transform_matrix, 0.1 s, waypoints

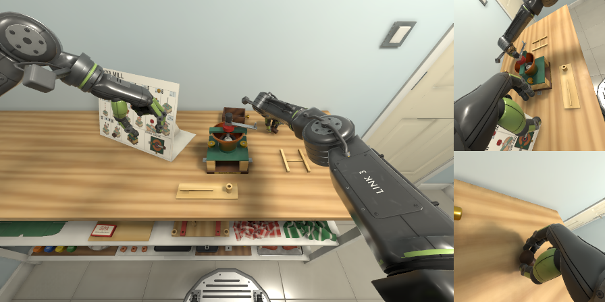R 724 -219 23, 3 -15 -99, 72 -68 12, 25, tips 15 27 124, 24 67 125, 6 68 125, -10 40 61, -21 40 55. L 429 209 244, -2 1 -100, -42 91 1, 40, tips 15 -19 124, 24 -74 125, 7 -74 125, -10 -40 66, -21 -39 60. Base. Head 0 46. Camera 105 2 499, 70 0 -72, 0 -100 0
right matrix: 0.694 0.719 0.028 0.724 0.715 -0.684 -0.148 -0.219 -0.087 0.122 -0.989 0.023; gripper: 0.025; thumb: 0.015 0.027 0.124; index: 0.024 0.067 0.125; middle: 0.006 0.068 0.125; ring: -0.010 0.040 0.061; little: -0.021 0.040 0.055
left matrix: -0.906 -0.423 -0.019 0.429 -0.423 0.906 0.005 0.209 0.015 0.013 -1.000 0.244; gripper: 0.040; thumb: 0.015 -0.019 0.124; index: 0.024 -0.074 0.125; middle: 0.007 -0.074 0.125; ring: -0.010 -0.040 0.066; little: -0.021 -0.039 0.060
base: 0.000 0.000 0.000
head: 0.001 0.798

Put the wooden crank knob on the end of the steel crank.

right matrix: 0.694 0.719 0.028 0.711 0.715 -0.684 -0.148 -0.212 -0.087 0.123 -0.989 0.068; gripper: 0.010; thumb: 0.017 0.044 0.119; index: 0.023 0.059 0.123; middle: 0.006 0.060 0.122; ring: -0.010 0.041 0.057; little: -0.021 0.041 0.052
left matrix: -0.906 -0.423 -0.019 0.429 -0.423 0.906 0.006 0.209 0.015 0.013 -1.000 0.244; gripper: 0.041; thumb: 0.015 -0.018 0.124; little: -0.021 -0.040 0.058
head: 0.015 0.796
